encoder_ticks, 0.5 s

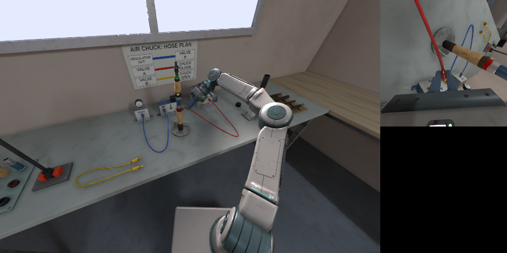R joints 31 63 81 69 -19 79 -14, 627 181 112, -21 66 -72, -65 46 61, 13. Torso joints 283. Base. Camera 6 152 539, 73 2 -68, 3 -100 0
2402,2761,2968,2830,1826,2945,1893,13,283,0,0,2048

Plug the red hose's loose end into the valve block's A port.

2442,2767,2954,2977,1867,2684,2086,0,283,0,0,2048
